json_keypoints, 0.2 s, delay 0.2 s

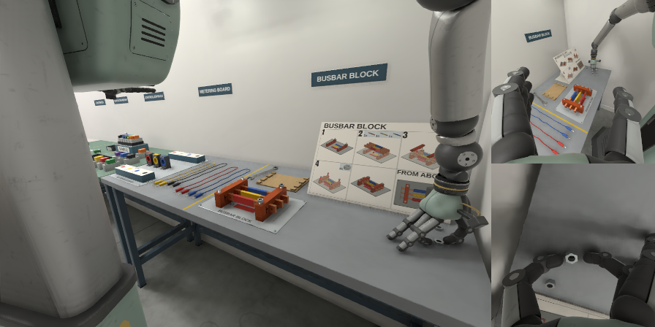R 279 -688 0, 1 0 -100, -23 97 0, 27, tips 0 -23 129, 23 103 129, 0 22 130, -23 101 131. L 388 191 448, 14 -98 -15, -98 -12 -14, 126, tips 0 76 145, 23 -74 147, 0 -74 147, -23 -74 147. Base. Camera -295 -374 387, 92 27 -29, 26 -96 -7
{"right": {"points": [278.2, -688.1, 119.8, 284.5, -710.9, -0.2, 273.8, -664.6, -0.1], "thumb": [0.0, -23.3, 128.5], "index": [23.0, 102.5, 129.0], "middle": [0.0, 21.9, 130.1], "ring": [-23.0, 100.8, 130.8]}, "left": {"points": [371.4, 308.7, 466.2, 316.3, 182.7, 437.6, 459.9, 200.0, 457.7], "thumb": [0.0, 75.8, 144.9], "index": [23.0, -74.1, 146.5], "middle": [0.0, -74.1, 146.5], "ring": [-23.0, -74.1, 146.5]}, "base": [0.0, 0.0, 0.000]}

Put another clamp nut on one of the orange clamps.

{"right": {"points": [278.8, -688.5, 119.9, 284.2, -707.4, -0.1, 275.4, -669.0, -0.1], "thumb": [0.0, -18.6, 128.7], "index": [23.0, 102.5, 129.8], "middle": [0.0, 17.8, 130.2], "ring": [-23.0, 103.3, 128.4]}, "left": {"points": [371.5, 308.2, 466.5, 316.4, 182.1, 437.9, 460.1, 199.5, 458.0]}, "base": [0.1, 0.0, 0.000]}
